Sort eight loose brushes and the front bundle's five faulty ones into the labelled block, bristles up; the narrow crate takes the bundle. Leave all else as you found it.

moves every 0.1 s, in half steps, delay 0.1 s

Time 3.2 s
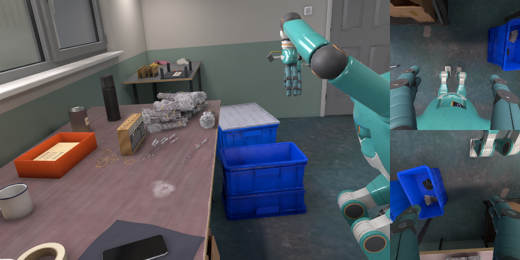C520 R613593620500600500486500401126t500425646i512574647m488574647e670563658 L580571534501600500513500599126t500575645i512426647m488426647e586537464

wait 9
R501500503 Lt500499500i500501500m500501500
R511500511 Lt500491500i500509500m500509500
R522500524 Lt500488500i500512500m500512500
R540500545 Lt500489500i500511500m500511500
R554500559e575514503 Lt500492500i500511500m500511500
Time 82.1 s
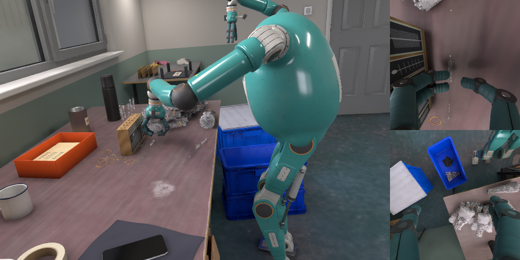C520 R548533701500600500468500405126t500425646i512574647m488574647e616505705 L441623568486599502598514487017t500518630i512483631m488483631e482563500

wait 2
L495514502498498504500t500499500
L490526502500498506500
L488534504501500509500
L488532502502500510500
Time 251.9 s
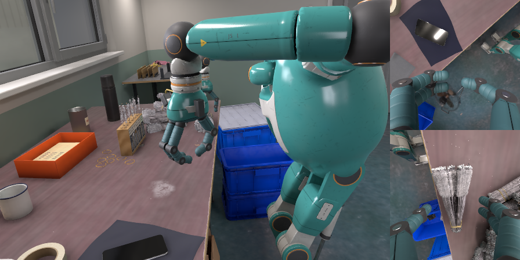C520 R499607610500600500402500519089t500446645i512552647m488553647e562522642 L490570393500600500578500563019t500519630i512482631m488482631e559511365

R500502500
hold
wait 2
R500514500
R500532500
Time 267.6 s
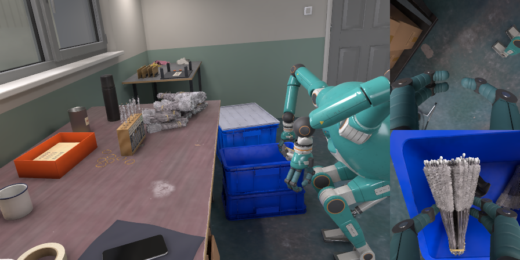C520 R631724703500600499400500496054t500464645i512536647m488533646e652599728 L580653487500600500583500555019t500519630i512482631m488482631e644558474

R502604501
R500604500
R501600498
R501592498
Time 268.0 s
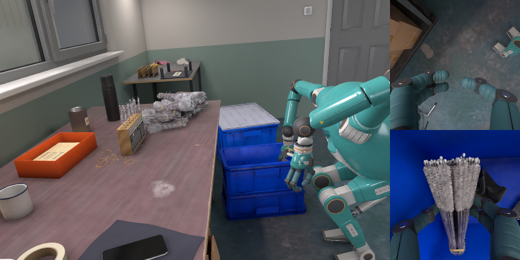C520 R631748703500600499400500496054t500464645i512536647m488533646e654623730 L580653487500600500583500555019t500519630i512482631m488482631e644558474

R500568500
R500546500
R499530502
R500526500
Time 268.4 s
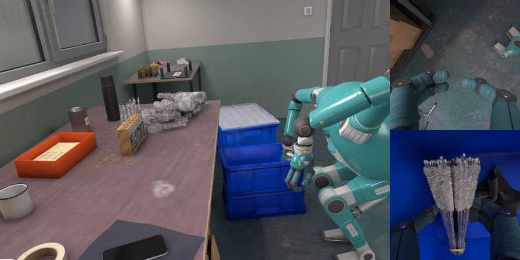C520 R631760703500600500400500496054t500464645i512536647m488533646e655635728 L580653487500600499583500555019t500519630i512482631m488482631e644558474

R498522499
R500520500
R500512500
hold
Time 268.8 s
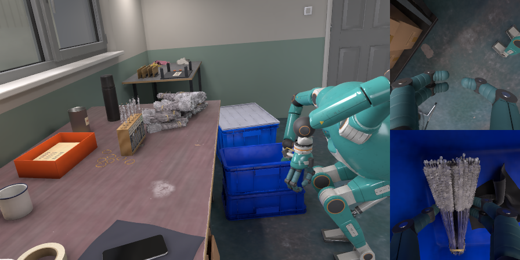C520 R631765703500600500400500496054t500464645i512536647m488533646e655640727 L580653487500600499583500555019t500519630i512482631m488482631e644558474

hold
hold
R500500500t500512498i500492499m500490498
Rt500499500i500499500m500499500
Rt500499500i500502500m500501500
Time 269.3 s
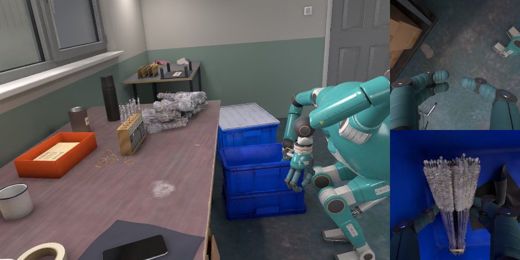C520 R631765703500600500400500496055t500463645i512537647m488534646e655640727 L580653487500600499583500555019t500519630i512482631m488482631e644558474

Rt500498500i500503500m500503500
Rt500497500i500504500m500504500
Rt500493500i500508500m500510500
Rt500490500i500508500m500511500
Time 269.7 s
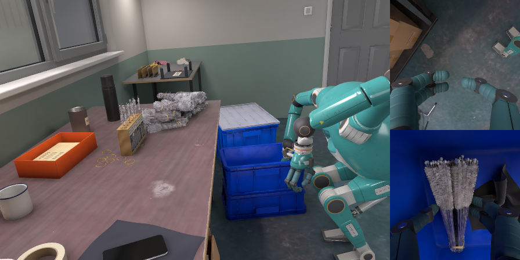C520 R631765703500600500400500496062t500459645i512540647m488537647e655640727 L580653487500600499583500555019t500519630i512482631m488482631e644558474

Rt500493500
Rt500497500
Rt500499500
hold
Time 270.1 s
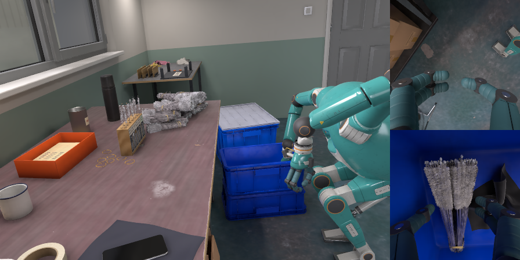C520 R630765703500600500400500496077t500452646i512547647m488547647e655640727 L580653487500600500583500555019t500519630i512482631m488482631e644558474

hold
Rt500499500
hold
R502490501
R502476501
R503464503
R503458503
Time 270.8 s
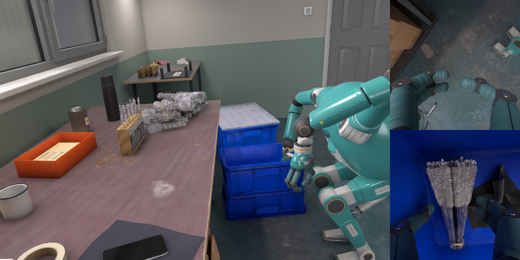C520 R631762703500600500400500496078t500452646i512547647m488547647e655636728 L580653487500600500583500555019t500519630i512482631m488482631e644558474

R502452501
R502446501
R500432500
R500416500t500499499
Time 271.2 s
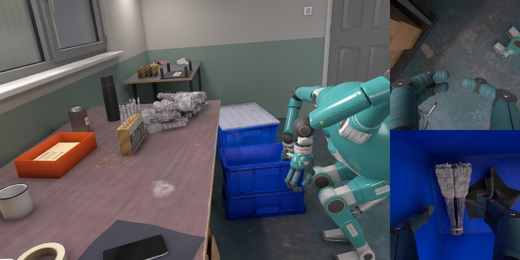C520 R631751704500600500400500496078t500452646i512547647m488547647e654624730 L580653487500600499583500555019t500519630i512482631m488482631e644558474

R500406500
R500402500
R498400499t500501500
R497400501
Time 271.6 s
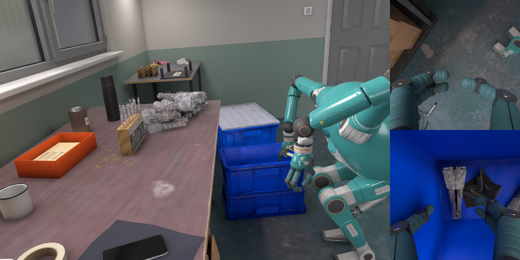C520 R631730704500600500400500496078t500451645i512547647m488547647e652601729 L580653487500600499583500555019t500519630i512482631m488482631e644558474

R497402501e495390470
R498400499500500500500
R500406500
R500414500
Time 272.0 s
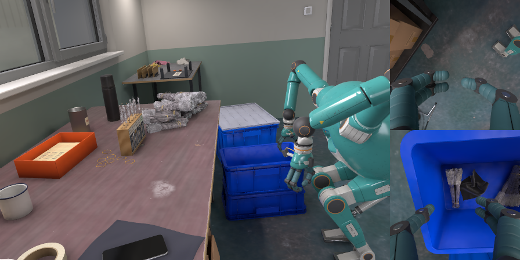C520 R631708704500600500400500496077t500452645i512547647m488547647e651577720 L580653487500600499583500555019t500519630i512482631m488482631e644558474

R500432500
R500456500
R500478500
R500492500
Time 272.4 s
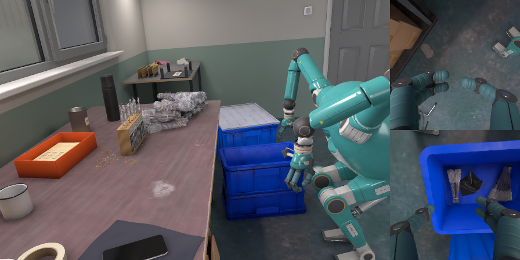C520 R631695704500600500400500496077t500452645i512547647m488547647e648564711 L580653487500600499583500555019t500519630i512482631m488482631e644558474

hold
hold
hold
hold
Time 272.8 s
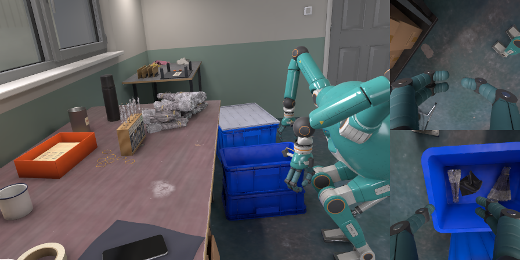C520 R631695704500600500400500496077t500452645i512547647m488547647e648564710 L580653487500600499583500555019t500519630i512482631m488482631e644558474

hold
hold
hold
hold
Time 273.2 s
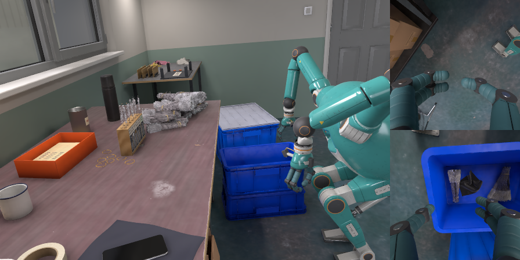C520 R631695704500600500400500496077t500452645i512547647m488547647e648564710 L580653487500600499583500555019t500519630i512482631m488482631e644558474

hold
hold
hold
hold
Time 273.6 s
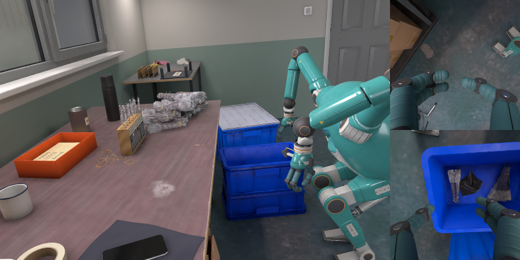C520 R631695704500600500400500496077t500452645i512547647m488547647e648564710 L580653487500600499583500555019t500519630i512482631m488482631e644558474

done
